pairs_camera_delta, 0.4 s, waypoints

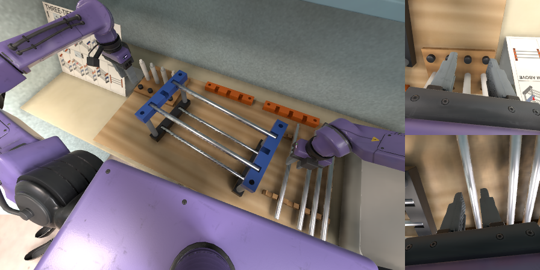R 330 99 571, 0 45 89, 91 36 -18, 27. L -291 -229 624, 0 44 90, -84 -49 24, 49. Base. Head 20 64. Camera 633, 0 -44 -90

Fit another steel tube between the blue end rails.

R: position x=-1 y=+19 z=+36 rotation rx=+0.5 ry=+0.4 rz=+0.7 | L: position x=+0 y=+0 z=+0 | base forward=+0 left=+0 turn_left=+0.0
